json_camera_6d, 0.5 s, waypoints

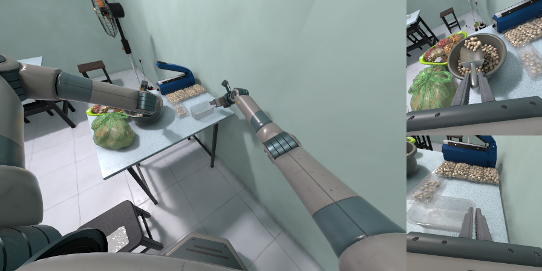R 60 -215 927, -46 -7 88, 82 -42 39, 7. L -316 -132 753, -41 -5 91, 90 -19 40, 21. Camera 602, 0 -67 -74
{"right": {"position": [0.060, -0.215, 0.927], "rotation": [-0.344, -0.904, -0.254, 0.819, -0.421, 0.390], "gripper": 0.007}, "left": {"position": [-0.316, -0.132, 0.753], "rotation": [-0.152, -0.980, -0.124, 0.898, -0.190, 0.397], "gripper": 0.021}}

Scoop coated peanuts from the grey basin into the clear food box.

{"right": {"position": [0.061, -0.215, 0.926], "rotation": [-0.346, -0.904, -0.251, 0.819, -0.422, 0.389], "gripper": 0.007}, "left": {"position": [-0.316, -0.132, 0.753], "rotation": [-0.155, -0.977, -0.149, 0.899, -0.202, 0.389], "gripper": 0.000}}
